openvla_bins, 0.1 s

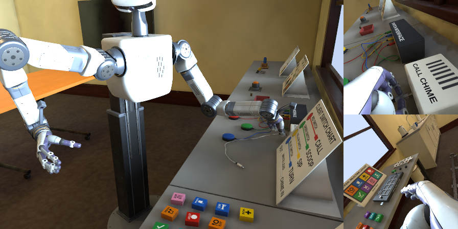R -344 131 900, 94 34 -9, -23 39 -89, 96, tips 15 -12 123, 21 106 124, 4 106 125, -13 107 122, -28 104 102. L 563 106 1364, 41 89 21, -29 35 -89, 1, tips 18 -35 106, 19 -56 108, 7 -45 64, -11 -43 57, -22 -41 52. Base. Camera 620, -3 -94 -35

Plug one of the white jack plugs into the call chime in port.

128 128 128 128 128 128 255 128 128 128 128 128 128 128 128 128 128 128 128 128 128 128 128 128 128 128 128 128 0 128 127 128 128 128 128 128 128 128 128 128 128 128 128 128 128 128 128
